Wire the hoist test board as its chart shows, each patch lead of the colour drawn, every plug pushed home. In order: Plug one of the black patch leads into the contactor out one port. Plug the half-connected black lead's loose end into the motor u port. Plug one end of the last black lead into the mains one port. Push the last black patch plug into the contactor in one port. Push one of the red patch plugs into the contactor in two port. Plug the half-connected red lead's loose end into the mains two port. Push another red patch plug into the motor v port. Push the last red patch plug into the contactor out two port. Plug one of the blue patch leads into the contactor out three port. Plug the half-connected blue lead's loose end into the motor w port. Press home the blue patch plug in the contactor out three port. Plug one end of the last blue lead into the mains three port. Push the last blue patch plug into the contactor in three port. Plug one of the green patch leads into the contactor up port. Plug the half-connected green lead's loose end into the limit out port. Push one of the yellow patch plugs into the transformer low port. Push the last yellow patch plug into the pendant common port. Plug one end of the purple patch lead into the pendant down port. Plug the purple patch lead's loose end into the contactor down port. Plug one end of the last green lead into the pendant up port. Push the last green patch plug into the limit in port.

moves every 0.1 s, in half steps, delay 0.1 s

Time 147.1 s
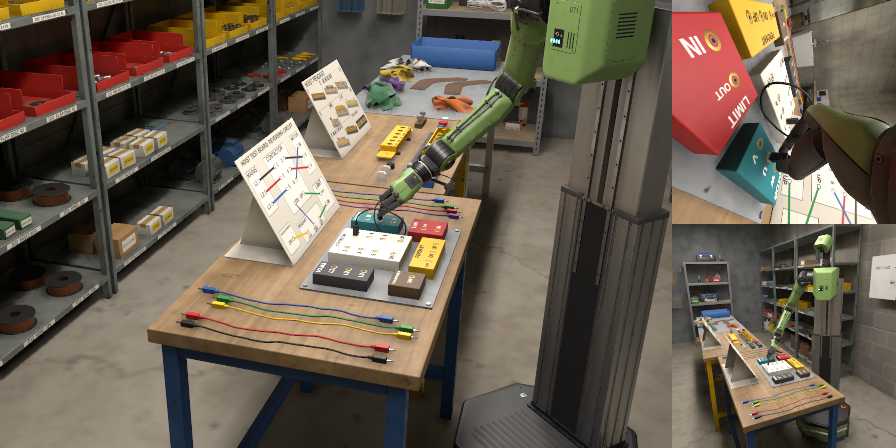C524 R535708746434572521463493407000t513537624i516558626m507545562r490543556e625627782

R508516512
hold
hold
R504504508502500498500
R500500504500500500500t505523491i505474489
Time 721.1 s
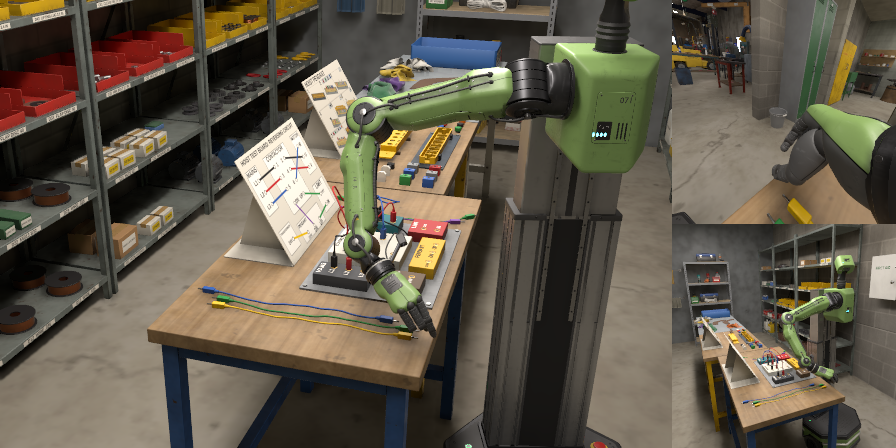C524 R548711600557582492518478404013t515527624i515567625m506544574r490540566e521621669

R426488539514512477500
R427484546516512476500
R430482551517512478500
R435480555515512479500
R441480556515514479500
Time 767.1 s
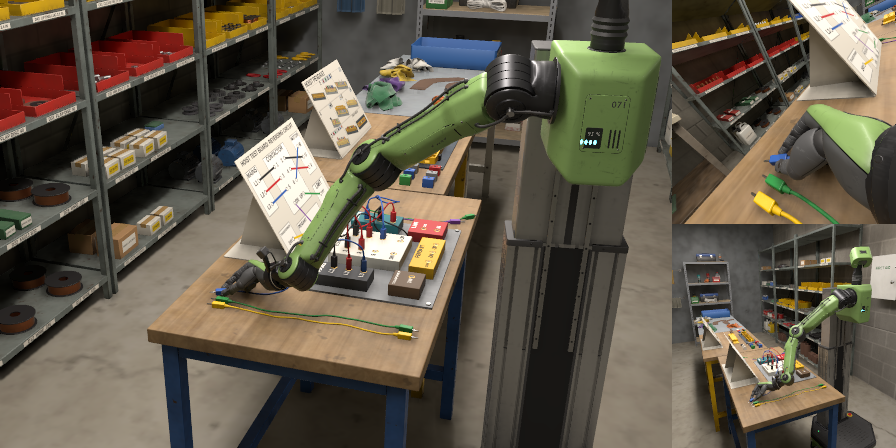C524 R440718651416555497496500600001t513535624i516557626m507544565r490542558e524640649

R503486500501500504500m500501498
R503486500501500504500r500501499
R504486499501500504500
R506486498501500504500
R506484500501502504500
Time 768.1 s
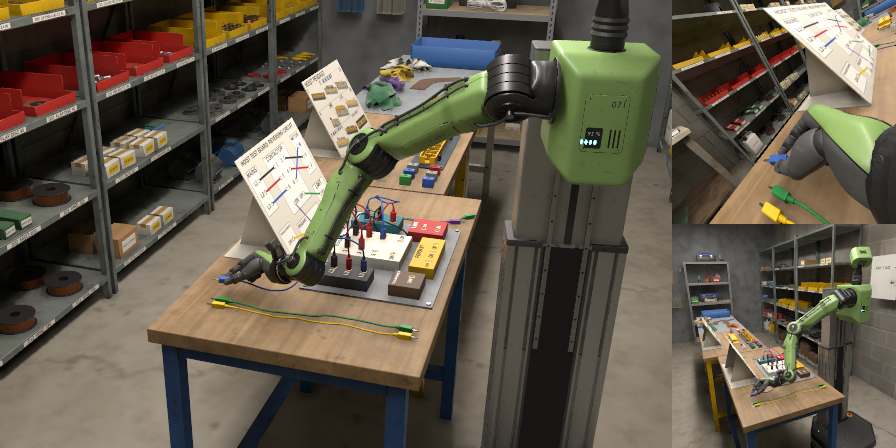C524 R443710651412548500498497600002t513534625i516557626m507545563r490543556e522635653

R510482499502502506500
R510482499502502506500
R510482499502502506500
R510484499502502506500
R508488501
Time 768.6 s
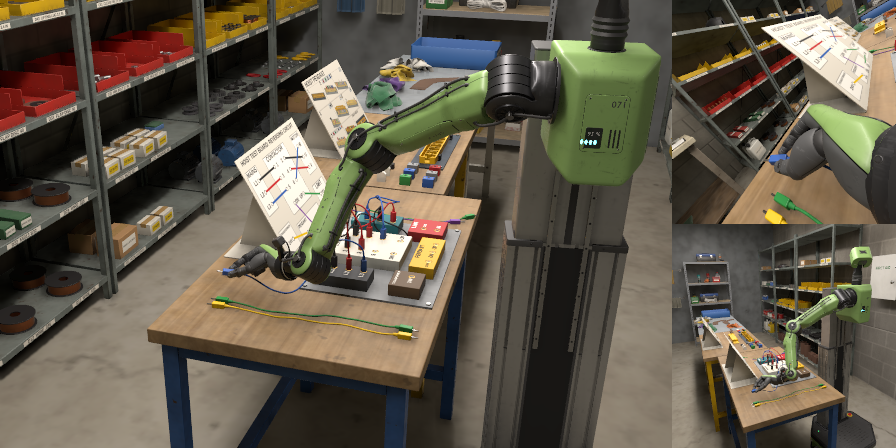C524 R445705651410543502500495600002t514534625i516557626m507545563r490543556e521632654

R508492501503502503500
R506494500
hold
R500498500
hold
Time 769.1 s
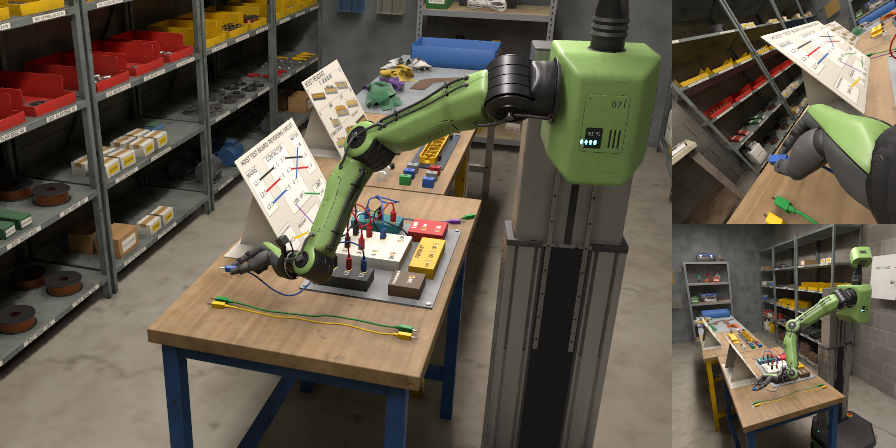C524 R446704651409542503501494600002t514534625i516557626m507545563r490543556e521632654

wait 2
R509502495494502502500
R518508487487502506500
R527512482480504507500
R534514479478506508500
R539516475474508509500
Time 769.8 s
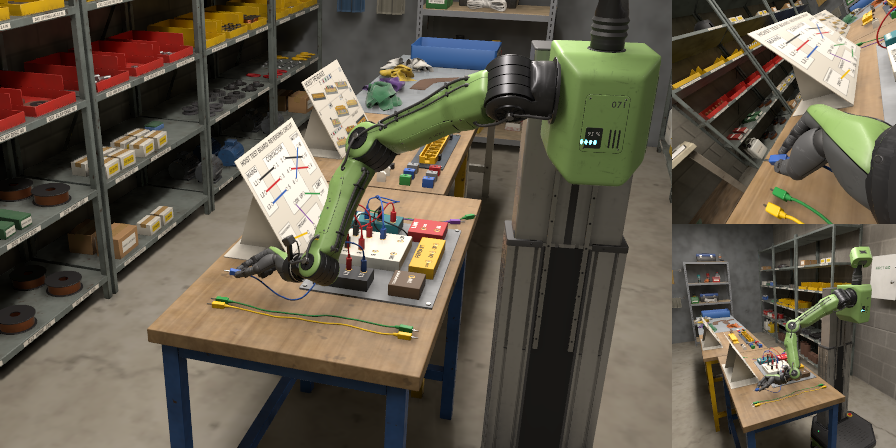C524 R451706648407538501504507600002t514534625i516557626m507545563r490543556e523633655

R542516472472510510500
R543516474469510510500
R545514473469510510500
R545512475469512510500
R546512474471512509500
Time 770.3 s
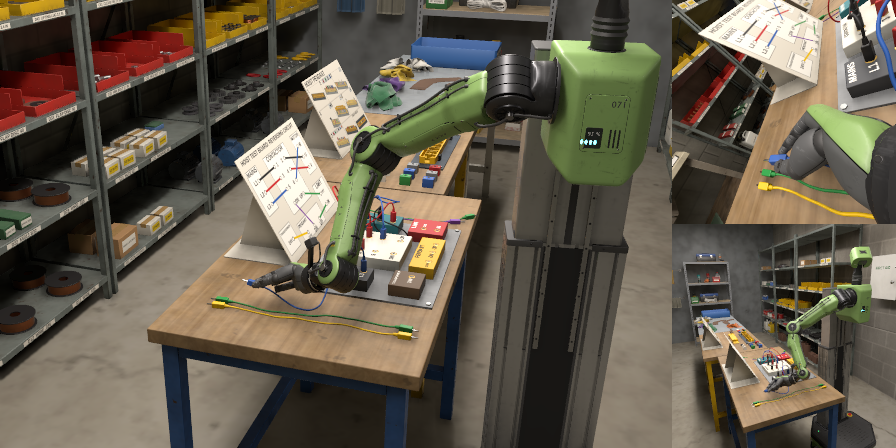C524 R462710641404529501511534593002t514534625i516557626m507545563r490543556e525635657

R546510474471514509500
R543508474471514509500
R545506475471514509500
R546506477471514509500
R546504477471514509500
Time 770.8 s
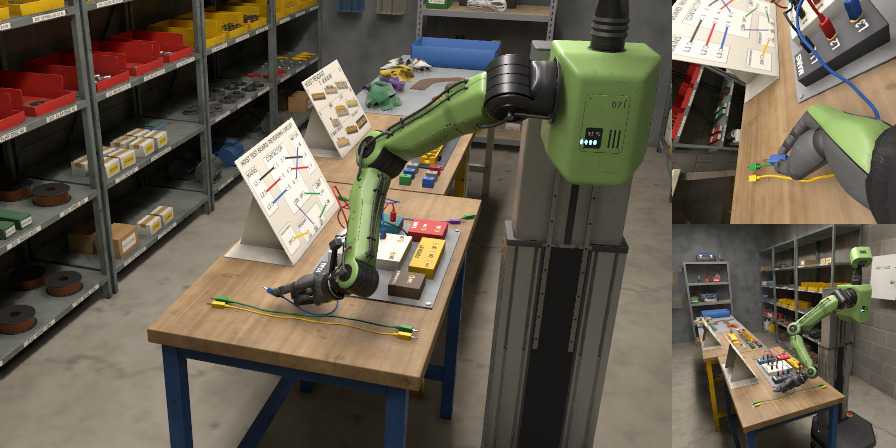C524 R474712635403522506518558579002t514534625i516557626m507545563r490543556e529638658

R545504475472514508500
R546502477472516508500
R544500478472516508500
R544500478472516508500
R544500478472518508500
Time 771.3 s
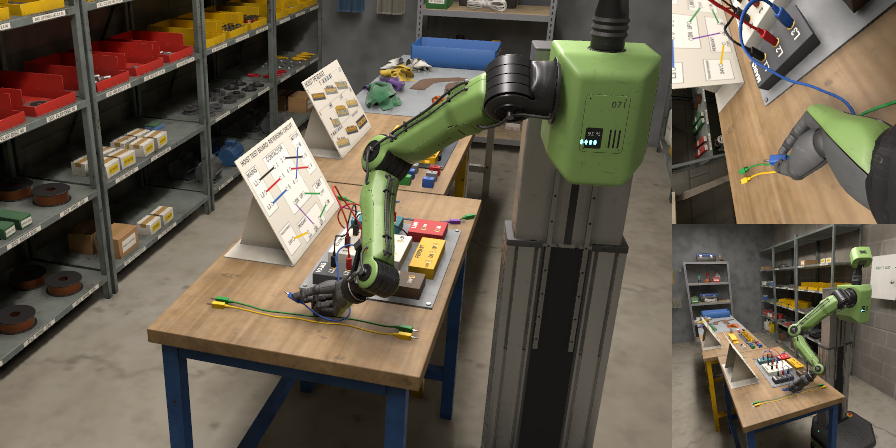C524 R486712629403518515523578558002t514534625i516557626m507545563r490543556e532641659

R544498478472518508500
R546496480474518506500
R546496480474518506500
R543496480473520505500
R544494481474520506500
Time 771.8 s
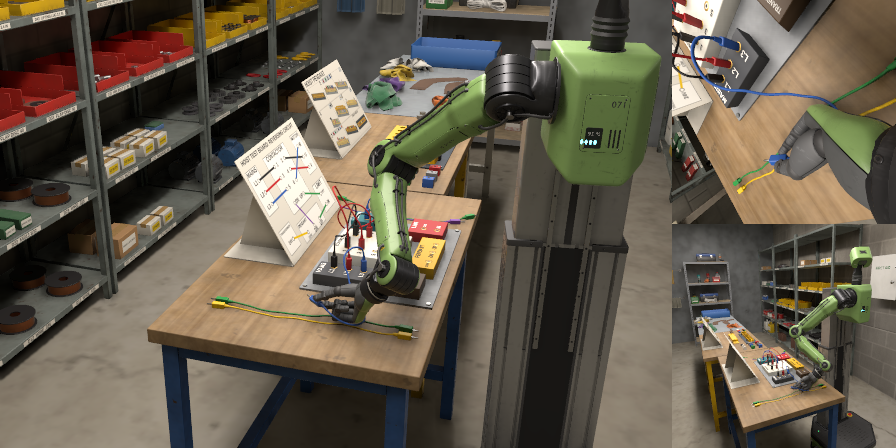C524 R498711624405517528526591533002t514534625i516557626m507545563r490543556e535644660

R544492481473520505500
R544492481473520505500
R543490482475522505500
R543490482475522505500
R543490482474522503500
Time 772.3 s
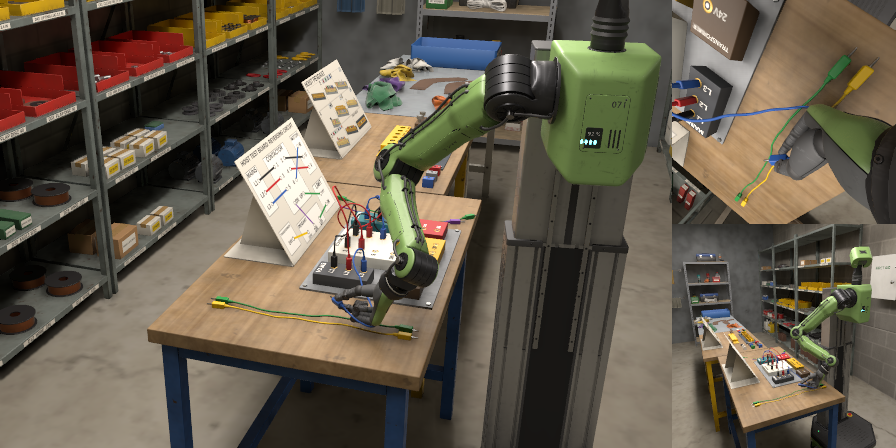C524 R510709620411521541525597506002t514534625i516557626m507545563r490543556e538646660

R543488482474522503500
R543488482476522502500
R541486484476522502500
R540486482476522502500
R541486484476524502500
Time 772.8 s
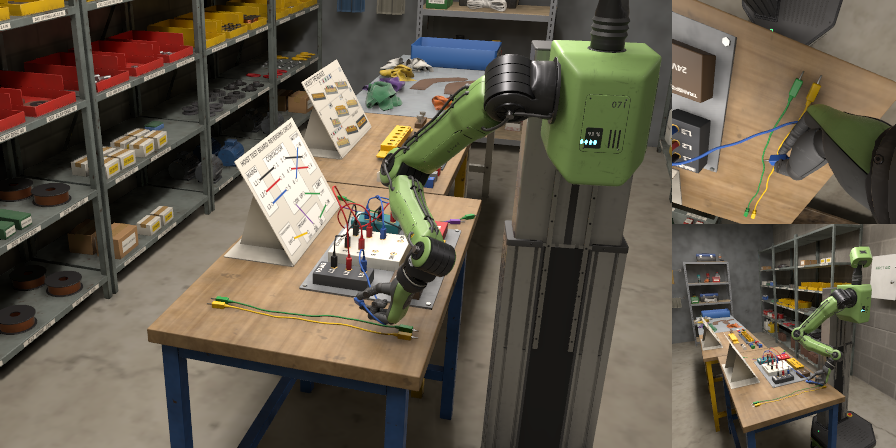C524 R521706616420530552521595479002t514534625i516557626m507545563r490543556e542648661

R541484484476524502500
R540482485477524501500
R540482485477524501500
R537484485477526501500
R537482485477526501500
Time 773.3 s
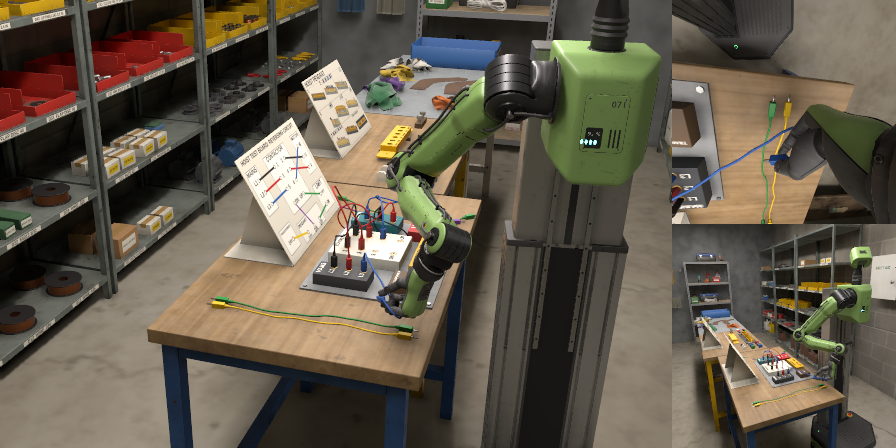C524 R532702612432541561512588455002t514534625i516557626m507545563r490543556e545651661

R537480485477524501500
R537480487479524500500
R532484489482522500500
R525486489484518500500
R518488493489514499500
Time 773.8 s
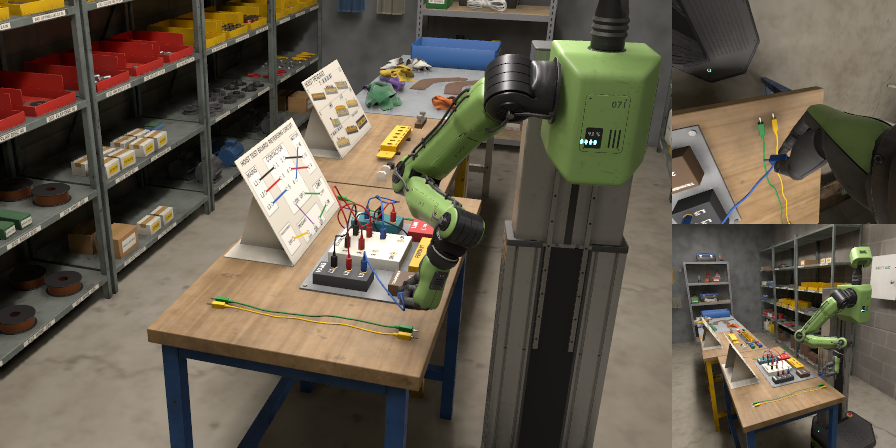C524 R541698609445553565502578438002t514534625i516557626m507545563r490543556e548653661

R515492496493510498500
hold
hold
R500500500500500500500
hold
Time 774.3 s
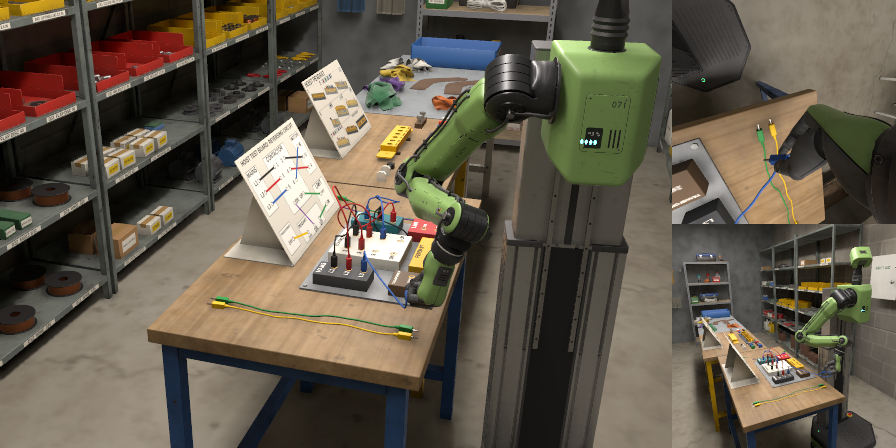C524 R543697608448555566499576435002t514534625i516557626m507545563r490543556e549653661

hold
hold
hold
hold
hold
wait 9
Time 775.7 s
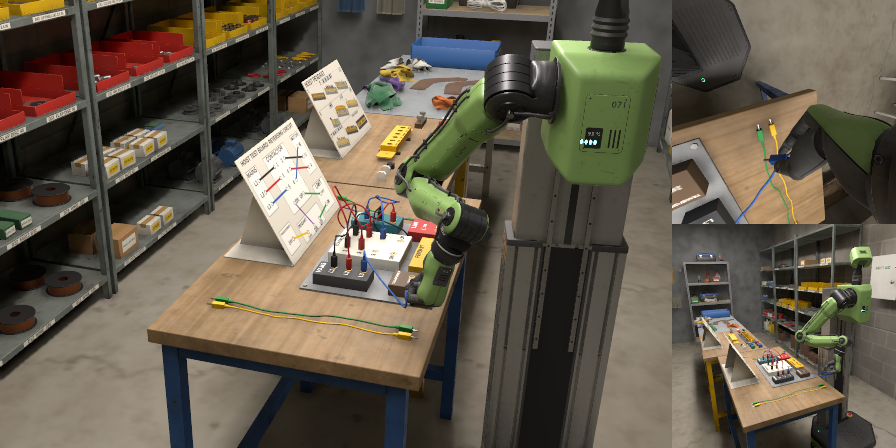C524 R543697608448555566499576435002t514534625i516557626m507545563r490543556e549653661

B498500495
B496500485
B492500473
B488500461
R501498504 B485501451
